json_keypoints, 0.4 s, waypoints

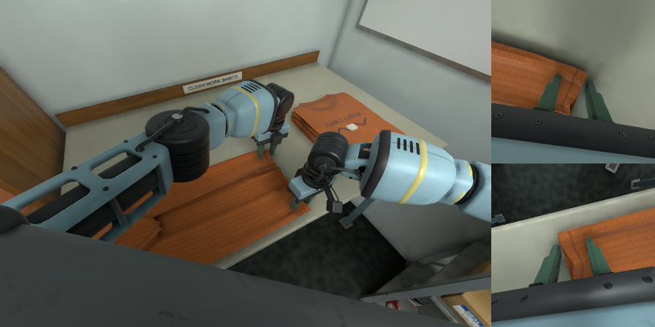R 453 -89 838, -5 5 -100, -63 78 7, 38. L 624 36 837, -5 5 -100, 62 -78 -7, 37. Base. Head 12 52. Camera 166 15 1350, 61 12 -78, 20 -98 0
{"right": {"points": [458.3, -94.7, 957.6, 471.2, -111.5, 835.9, 434.5, -66.1, 839.8]}, "left": {"points": [629.6, 29.9, 957.2, 641.9, 13.5, 835.6, 606.4, 58.1, 839.4]}, "base": [0.0, 0.0, 0.000], "head": [0.202, 0.902]}

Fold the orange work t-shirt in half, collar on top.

{"right": {"points": [458.3, -94.7, 953.2, 471.0, -111.2, 831.6, 434.9, -66.6, 835.3]}, "left": {"points": [629.3, 29.9, 953.2, 641.8, 13.4, 831.5, 606.3, 58.1, 835.3]}, "base": [-0.1, 0.1, 0.000], "head": [0.203, 0.902]}
